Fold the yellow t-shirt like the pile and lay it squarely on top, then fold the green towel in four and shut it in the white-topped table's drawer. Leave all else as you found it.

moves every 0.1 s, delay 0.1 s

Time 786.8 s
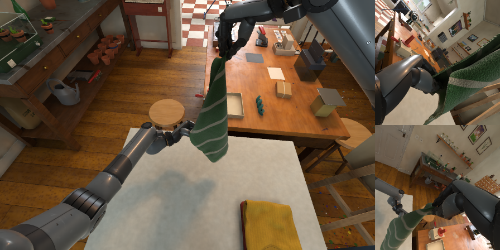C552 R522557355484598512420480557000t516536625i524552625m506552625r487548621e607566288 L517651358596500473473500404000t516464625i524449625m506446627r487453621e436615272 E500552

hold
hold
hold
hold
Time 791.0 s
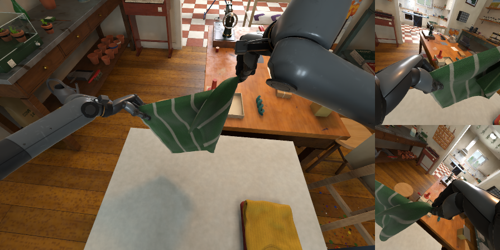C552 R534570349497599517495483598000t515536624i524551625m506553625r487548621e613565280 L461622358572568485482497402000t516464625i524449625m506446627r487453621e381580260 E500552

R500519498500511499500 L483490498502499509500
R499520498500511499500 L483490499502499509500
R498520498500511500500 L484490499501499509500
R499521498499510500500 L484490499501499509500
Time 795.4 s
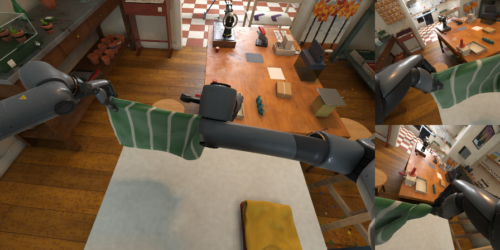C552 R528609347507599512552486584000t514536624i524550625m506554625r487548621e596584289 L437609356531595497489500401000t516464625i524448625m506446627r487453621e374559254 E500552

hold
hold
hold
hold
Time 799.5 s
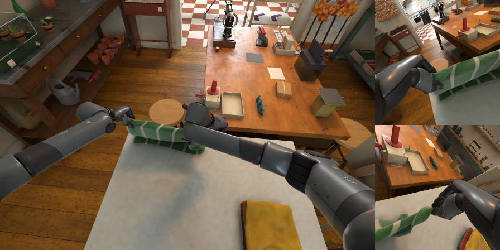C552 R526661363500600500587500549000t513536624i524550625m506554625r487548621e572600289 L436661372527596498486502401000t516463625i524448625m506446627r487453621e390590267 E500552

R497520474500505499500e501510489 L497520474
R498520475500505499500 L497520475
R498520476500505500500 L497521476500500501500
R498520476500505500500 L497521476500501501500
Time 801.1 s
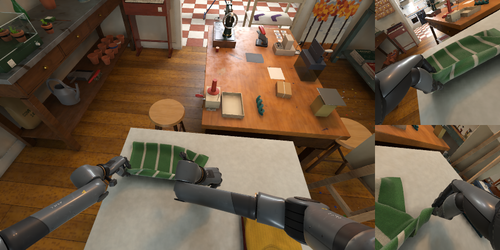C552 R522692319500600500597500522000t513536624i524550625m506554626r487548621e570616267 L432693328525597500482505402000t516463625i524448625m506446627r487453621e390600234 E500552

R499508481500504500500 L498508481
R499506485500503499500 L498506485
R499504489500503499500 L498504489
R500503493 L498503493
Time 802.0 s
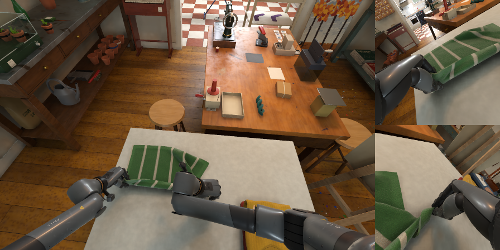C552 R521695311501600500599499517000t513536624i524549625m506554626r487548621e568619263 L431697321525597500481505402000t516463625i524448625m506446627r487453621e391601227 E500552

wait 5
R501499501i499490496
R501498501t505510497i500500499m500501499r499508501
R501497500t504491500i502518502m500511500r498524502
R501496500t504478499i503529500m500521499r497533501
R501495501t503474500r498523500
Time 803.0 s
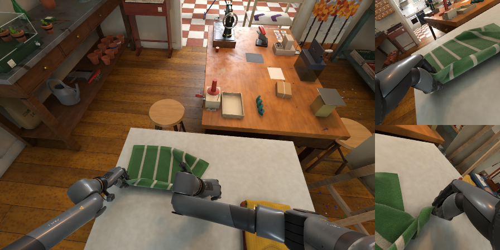C552 R521694311501600500599499517019t516529624i525564626m506564625r486569623e569618262 L431697321525597500481505402000t516463625i524448625m506446627r487453621e391601227 E500552

R500495501500500501500t501483499i502516498m500513499r499509498
R500495500i501507499m500509499r500504498
R500494499t500499500m500506500
R500494500
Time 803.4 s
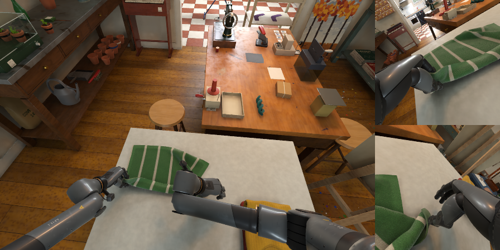C552 R521692311500600500599500517052t517512623i527580624m506580624r484580621e570618262 L431697321525597500481505402000t516463625i524448625m506446627r487453621e391601228 E500552

R499494500
R500495500
R500495499
R500495499
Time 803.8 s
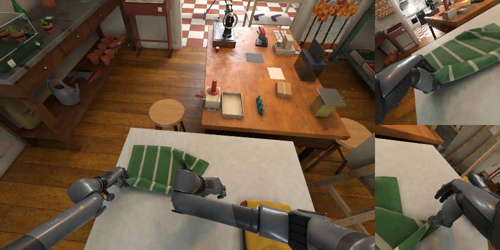C552 R521690311500600500599500517052t517512624i527581624m506581625r484581621e571618262 L431697321525597500481505402000t516463625i524448625m506446627r487453621e391601228 E500552

R500496500
R501498500
R500498500
hold
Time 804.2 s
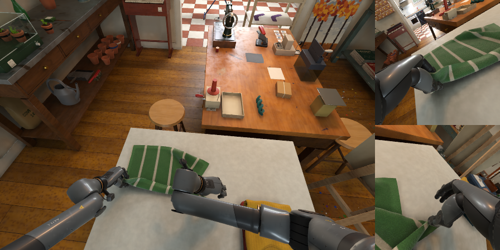C552 R521689311500600500599500517052t517512624i527581624m506581625r484581621e571618262 L431697321525597500481505402000t516463625i524448625m506446627r487453621e391601228 E500552

hold
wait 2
R501500500500499500500
R501499499500498500500
R502497499500496500500
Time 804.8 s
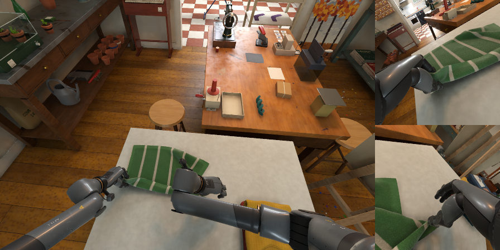C552 R522688311500600500598500518052t517512624i527581624m506581625r484581621e572618262 L431697321525597500481505402000t516463625i524448625m506446627r487453621e391601228 E500552

R502496499500494500500e509496504
R503495499500491500500
R505493499500488500500
R506492498500485500500
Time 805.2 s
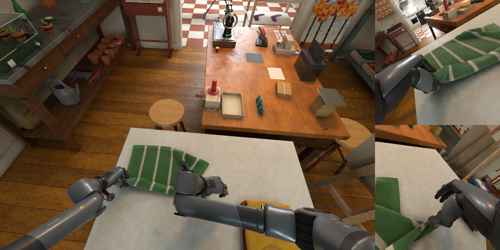C552 R522687311500600500597500526052t517512624i527581624m506581625r484581621e575617263 L431697321525597500481505402000t516463625i524448625m506446627r487453621e391601228 E500552

R506492497500484500500
R506492497500484500500
R506491497500483501500
R507492497499483501500e523486505
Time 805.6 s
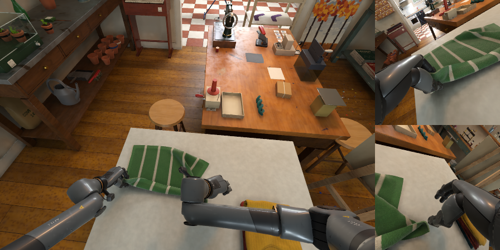C552 R525683309501600500586499550052t517512624i527581624m506581625r484581621e586612264 L431697321525597500481505402000t516463625i524448625m506446627r487453621e391601228 E500552

R507493497499484500500
R507493497500484500500
R507493497500483500500
R508493497500483500500
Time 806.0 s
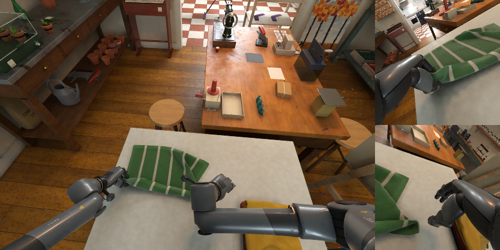C552 R528680308501600500571500570052t517512624i527581624m506581625r484581621e595606265 L431697321525597500481505402000t516463625i524448625m506446627r487453621e391601228 E500552

R507493497500483501500
R507494496500483501500e520481503
R508494496500484500500
R509494496500484500500
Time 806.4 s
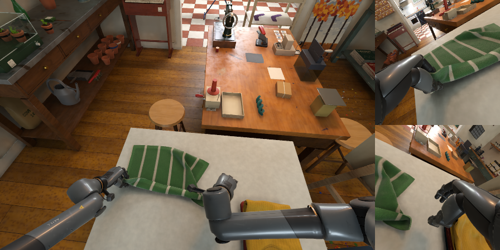C552 R531677306501600500551499586052t517512624i527581624m506581625r484581621e603598266 L431697321525597500481505402000t516463625i524448625m506446627r487453621e391601228 E500552

R508494496499483501500
R508494495499483501500
R509494495500484500500
R509495495500484500500e515478499
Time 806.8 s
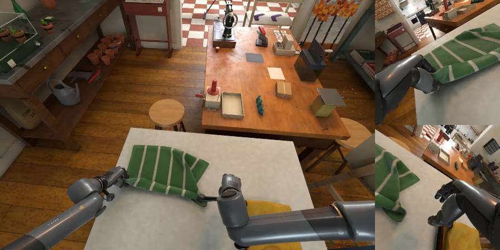C552 R535674304500600500528500596052t517512624i527581624m506581625r484581621e611590265 L431697321525597500481505402000t516463625i524448625m506446627r487453621e391601228 E500552

R508495496500484500500e514477500
R508496496500485500500
R507497496500487501500
R506497497500490501500
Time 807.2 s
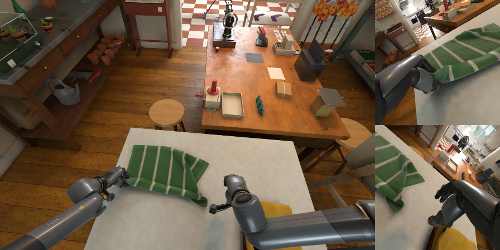C552 R539673302501600500505500600052t517512624i527581624m506581625r484581621e617581263 L431697321525597500481505402000t516463625i524448625m506446627r487453621e391601227 E500552

R504498497500492500500
R503499498500495500500
R501499499500497500500
R501499500
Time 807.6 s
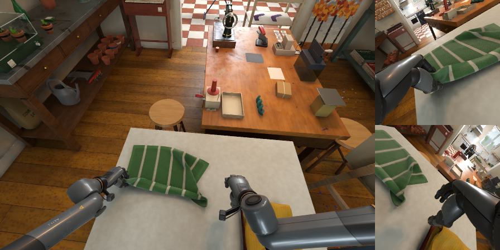C552 R540672301501600500494500600052t517512624i527581624m506581625r484581621e618578262 L431697321525597500481505402000t516463625i524448625m506446627r487453621e391601228 E500552

hold
hold
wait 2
Re501500501 L500499500e498501499
R500499500e502502501 Le496504497
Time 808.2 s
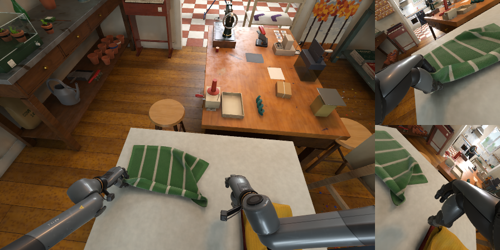C552 R540672301501600500494500600052t517512624i527581624m506581625r484581621e619577263 L431697321525597500481505402000t516463625i524448625m506446627r487453621e391601227 E500552

R500499500e504504500 Le494506496
Re504505499 Le493507496
R500499500500499500500e505506498 Le492508496
Re505507498 Le492508496
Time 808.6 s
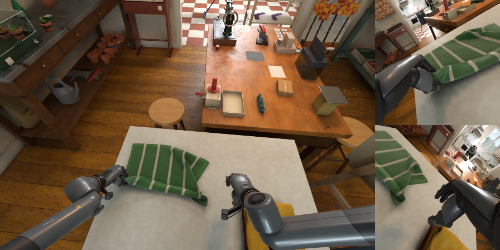C552 R540666301500600500494500600052t517512624i527581624m506581625r484581621e620574262 L431691321525597500481505402000t516463625i524448625m506446627r487453621e388599226 E500552

R500500500e504508498 Le492508497
Re504508498 Le492508497
Re503507498 Le493508497
Re503506499 L500500500e494506498
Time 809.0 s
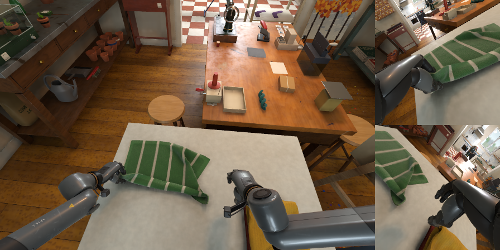C552 R540657301500600500493500600052t517512624i527581624m506581625r484581621e622569261 L431683321525597500481505402000t516463625i524448625m506446627r487453621e385594224 E500552

R500500501e502505499 Le496505499
R500501500e501504499 L500501500
hold
hold
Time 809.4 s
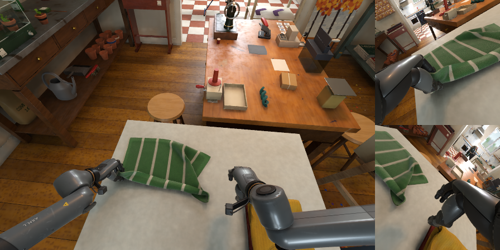C552 R540653301500600500493500600052t517512624i527581624m506581625r484581621e623566261 L431679321525597500482505402000t516463625i524448625m506446627r487453621e384591224 E500552

L500500500
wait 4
Lt502486495i500505498m500504497r499494500
Lt501502498i501490500m500491498r499484501
Lt500515499i502480500m500485499r498476500
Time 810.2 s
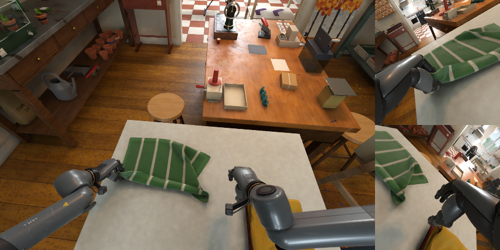C552 R540653301500600500493500600052t517512624i527581624m506581625r484581621e623566261 L431679321525597500481505402001t516463625i524447626m506445626r487450621e384591224 E500552

Lt500518499i502479499m500481499
Lm500487499
Lt500507500i501494499m500494499r500495500
Lt500502500i500499500r500497500
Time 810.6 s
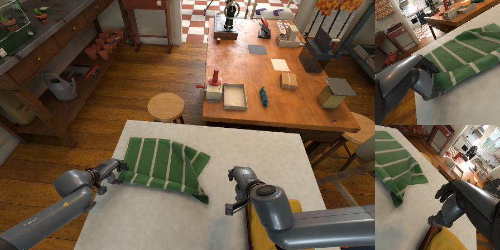C552 R540653301500600500493500600052t517512624i527581624m506581625r484581621e623566261 L431679321525597500481505402035t517479623i526427625m506427625r485429621e384591224 E500552

hold
hold
hold
hold
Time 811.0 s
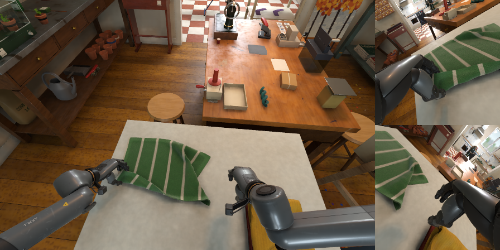C552 R540653301500600500493500600052t517512624i527581624m506581625r484581621e623566261 L431679321525597500481505402038t516481623i526426625m506426624r485426621e384591224 E500552

hold
hold
hold
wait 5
R499500502500501500500t500506500i500495500m500495500r500495500 L500497500
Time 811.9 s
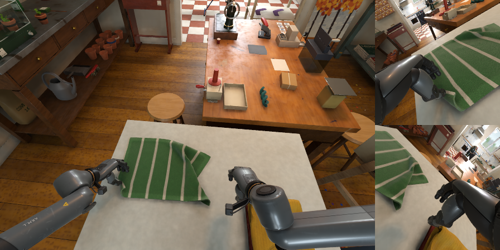C552 R540653301500600500493500600052t517512624i527581624m506581625r484581621e623566261 L431679321525597500481505402038t516481623i526426625m506426624r485426621e384591224 E500552

R498500504 L500494500500500501500
R497500508500502500500m500495500r500495500 L500489500
R495501511500504500500t500501500i500500501m500499500r500496500 L500483501500499502500
R492502515500506500500t500505499i500498500m500498499 L500478503500499502500
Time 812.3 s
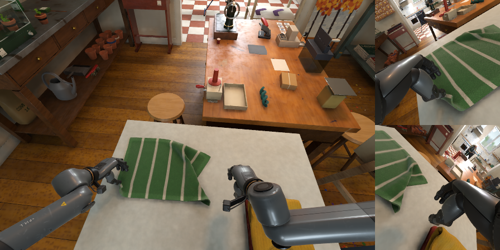C552 R539653304500600500497500600042t517518624i526576625m506576625r485576621e621568263 L431674321523597500482505402038t516481623i526426625m506426624r485426621e383589223 E500552

R491502518500506500500t500501500m500498500 L500477504500499503500
R490503521500507500500t500503500 L499480506500499503500
R490504522500508500500t500508499i500495500m500497500 L499486509500499503500
R489504522500508500500t500502500i500499500m500499500 L499491515500499503500
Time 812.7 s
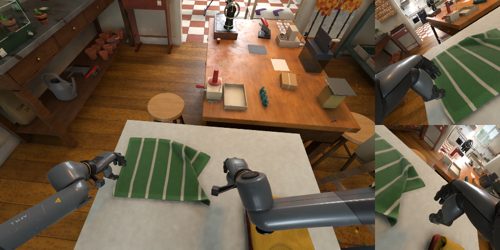C552 R535655313500600500507500600036t517522624i526574624m506574625r485574621e616575270 L430666324519598501483504401038t516481623i526426625m506426624r485426621e381587224 E500552

R489504523500507500500t500498500e484512519 L499494521500499503500
R489505523500507500500m500501500e484511519 L499496527500499503500
R490506523500508500500e483512517 L499497531499499503500
R489508522500508500500 L500498533499499503500
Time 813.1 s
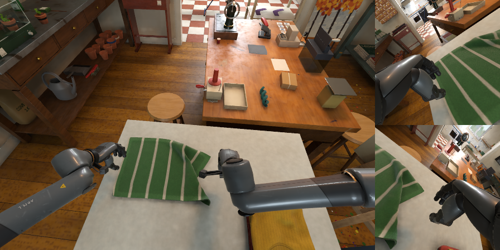C552 R530656321500600500517500599037t517521623i526574624m506573624r485574621e611578276 L430663333515599501484503401038t516481623i526426625m506426624r485426621e381588229 E500552

R489509522500508500500 L500498534500499504500
R490509521501508500500 L501499531500498504500
R490509521501508500500 L501500529500498503500e508507525
R490510520500507500500 L501503527501499503500
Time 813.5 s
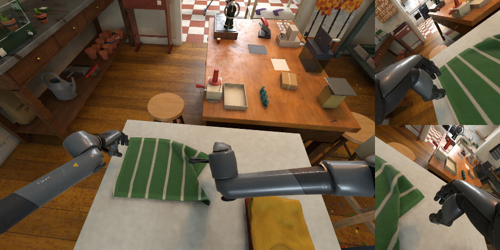C552 R525661332500600500530500595038t517520624i526574624m506574624r485574621e602586283 L430663348509600500487501401038t516481623i526426625m506426624r485426621e385593244 E500552

R490511519500507500500 L501506526501499504500
R490513518500508500500 L502510525500499504500
R491515517500508500500 L502512524500499503500
R491516516501507500500e479510509 L502514523500499503500
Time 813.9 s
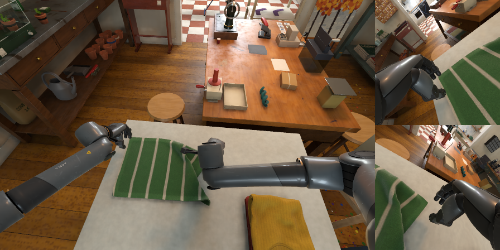C552 R521666340500600499541501591038t517520624i526574624m506574624r485574621e593591286 L430667359504600500488501401038t516481623i526426625m506426624r485426621e391598254 E500552

R492515514501507500500 L502515520500499503500
R494513511500506500500 L501513517501499502500
R495510508500504500500 L501510513501499502500
R496507505 L501506508
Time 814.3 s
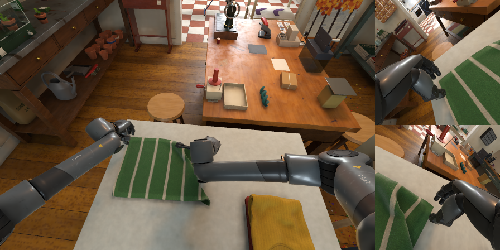C552 R518671345500600499548501588038t517520624i526574624m506574624r485574621e587594288 L430672366501600500489500401038t516481623i526426625m506426624r485426621e395600259 E500552

R498504503501502500500 L501504505
hold
R500501500500500500500
hold
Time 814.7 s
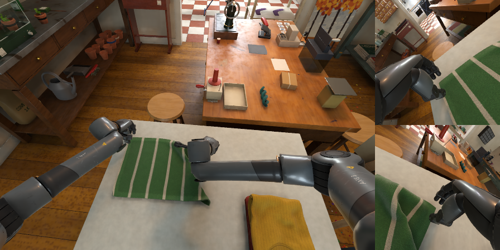C552 R517673346500600500550500587038t517520624i526574624m506574624r485574621e584595289 L431674368500600501489501401038t516481623i526426625m506426624r485426621e398602262 E500552

hold
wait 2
R500501500 L499502500
R500503500 L499504499
R500506500 L500506499
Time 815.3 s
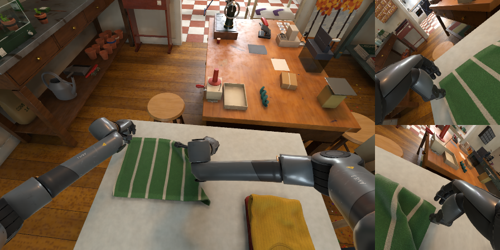C552 R517673346500600500550500587038t517520624i526574624m506574624r485574621e584595289 L430675368500600501490501401038t516481623i526426625m506426624r485426621e398602262 E500552

R500508499 L501508499
R500510499 L501510499
R500510500 L500511499499500501500
R500509500 L500510499
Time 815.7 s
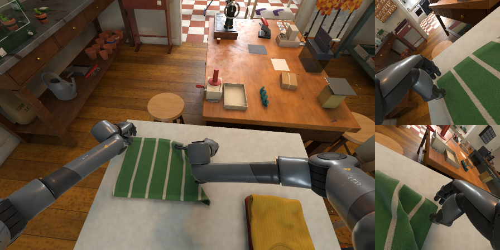C552 R517677346500600500550500587038t517520624i526574624m506574624r485574621e583596288 L430678368500600500490500401038t516481623i526426625m506426624r485426621e399603262 E500552

R500509500 L500509499
R500507499 L500507498
R500504499 L499505499
R500502500
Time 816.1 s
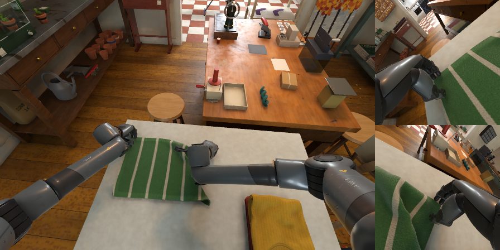C552 R517680346500600500550500587038t517520624i526574624m506574624r485574621e582598287 L431682367499600500489499401038t516481623i526426625m506426624r485426621e401604262 E500552

R500501500
hold
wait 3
L501500500
hold
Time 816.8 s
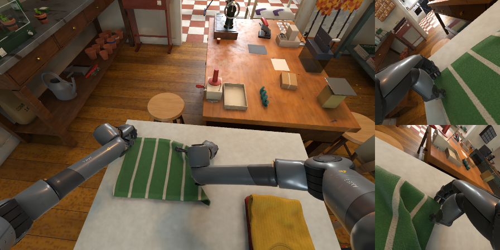C552 R517681346500600500550500587038t517520624i526574624m506574624r485574621e581598287 L430682367499600500489500401038t516481623i526426625m506426624r485426621e401604262 E500552

hold
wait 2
R500502500 L500501500
R500503500 L500502500
R500503500 L501503500
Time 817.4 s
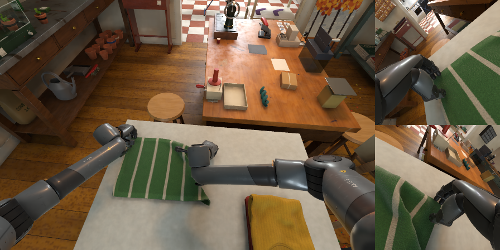C552 R517681346500600500550500587038t517520624i526574624m506574624r485574621e581598287 L431682367499600500490500401038t516481623i526426625m506426624r485426621e401605263 E500552

R500502500 L500503500
R500503500 L500503500
R501503500 L500503499
R501503500
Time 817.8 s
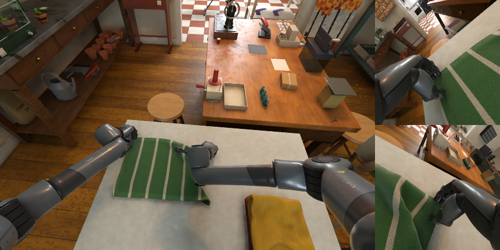C552 R517682346500600500550500587038t517520624i526574624m506574624r485574621e581599287 L431683368499600500489500401038t516481623i526427625m506426624r485426621e402605263 E500552

R500503500 L500503499
R500503499
R500503499 Lt501499500
hold
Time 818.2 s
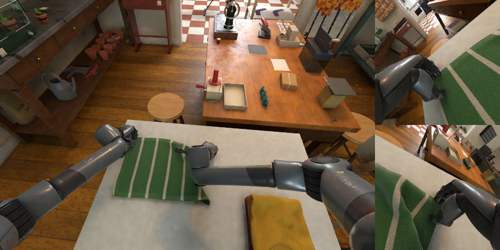C552 R517683347500600500550500587038t517520623i526574624m506574624r485574621e580599287 L431683368499600500489500401037t517480623i526426625m506426624r485426621e402605263 E500552

Lm500500501
hold
Ri500500501
Rt500505500i500496500m500496500r500495500 Lt500495500i500505500m500505500r501506500
Lm500506500
Ri499494500m500495500r500495500 L499504500i500505500r501506500
Rt500504500m500495500r500495500 Lt500496500i500505500m500505500r501506500
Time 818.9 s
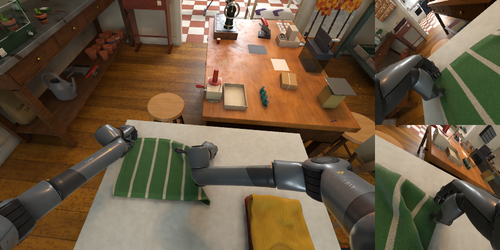C552 R517683347500600500550500587031t517523624i526570625m506570624r485569621e580599287 L431683368500600500489500401029t517476623i526430625m506431625r486432621e402605263 E500552

Rt500504500i500495500r500495500 L499503499t500496500i500505500m500505500r501506500
Rt500504500i499494500m500496500r500495500 Lt500496500i499505500m500505500r501506500
Rt500505500i499494500m500496500r500495500 L499504499t500496500i499506500m500505500r501506500
Rt500505500i499494500m500496500r500495500 Lt500496500i499506500m500505500r501506500
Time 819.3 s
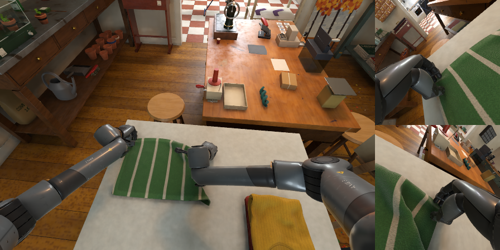C552 R517683347500600500550500587023t517526624i525565625m506565624r486563621e580599287 L431683368500600500489500401020t517473624i525436625m506437625r486439621e402605263 E500552

Rt500505500i499494500m500496500r500495500 Lt500495500i499506500m500505500r501506499
Rt500506500i499494500m500496501r500495500 Lt500495500i499506500m500505500r501506499
Rt500506499i499493499m500496500r500495500 Lt500494500i499507500m500505500r501506500
R501503500t500506500i499493500m500495500r500495500 Lt500494500i499507500m500505500
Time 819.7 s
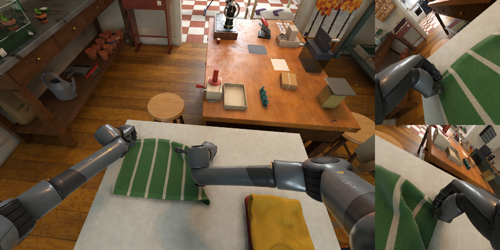C552 R517683347500600500550500587011t516531624i524558625m506560625r487557621e580599287 L431683368500600500489500401009t517469624i524442625m506443625r487446621e402605263 E500552

Rt501506500i499494500m500494500r500495500 Lt500494500i499508499m500505500r500505500
Ri499494500r500495500 L499504499t500493500i499508499m500506500r500505500
Rt501507500i499493499m500495500r500495500 Lt500492499i499507498m500506499
Rt500508499m500494499r500495500 Lt500496499i500503499m500507499
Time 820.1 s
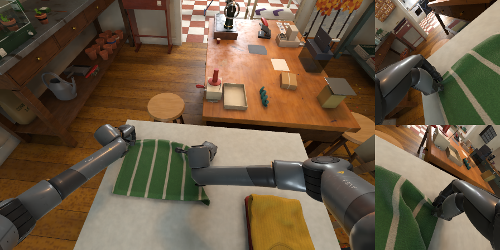C552 R517683347500600500550500587004t516534625i524553626m506555625r487551621e580599287 L431683368500600500489500401003t516467625i524448625m506447626r487452621e402605263 E500552

Rt500504499m500494499 L499504499t501488497i499507498m500504498
Ri500497499m500493499 Lt502481494i499510496m500506497
R500503499t501512497i499494498m500497498 Lt503476492i499513495m500506496
Rt502519495i499491497m500496497 Li499513495
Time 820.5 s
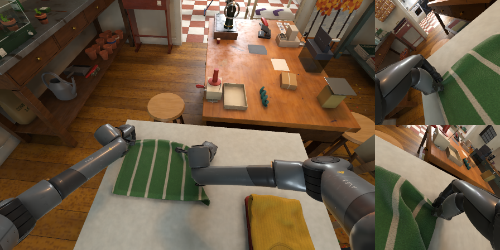C552 R517682347500600500550500587002t516533625i524551625m506552626r487548621e580599287 L431683368499600500489500401001t516466625i524448626m506448626r487453621e402605263 E500552

Rt503525492i499488495m500495496
hold
hold
Ri499487495
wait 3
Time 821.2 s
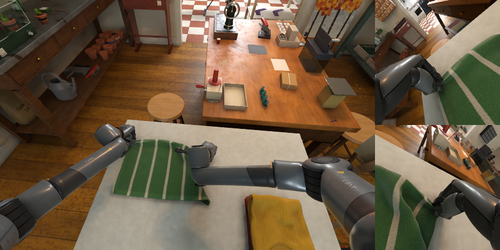C552 R517682346500600500550500587001t516535625i524552625m506554625r487548621e580599287 L431683368500600500489500401001t516466625i524448625m506447625r487453621e402605263 E500552

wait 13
R501501501 L499502498
R502498501500499500500 L499500498
R502494501500498499500 L499496498
R502490501500497499500 L500491498
R502484501500496500500 L501484498
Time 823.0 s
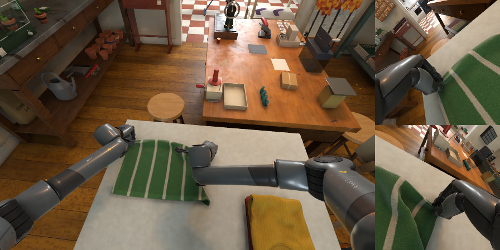C552 R518680346501600500548500588001t516536625i524552625m506554625r487548621e582598287 L431681367499600500490500401001t516466625i524448625m506448625r487453621e401604262 E500552

R504480501500494500500 L501479498
R505475502500493500500e516484503 L501475497
R505472502500492500500e517482504 L501473497
R505470502500492500500e517482503 L500470497
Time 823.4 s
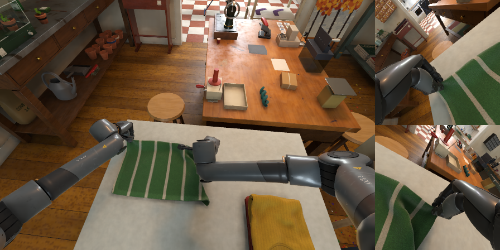C552 R520670347501600500538500592001t516536625i524552625m506554625r487548621e589592288 L431671366499600500490500401001t516466625i524448625m506448625r487453621e396601260 E500552

R505470502500493500500e516483502 L501469496
R504468503500495500500e514483502 L502468497
R504469503500496500500e513483502 L502469497
R505469503499496500500 L501469497
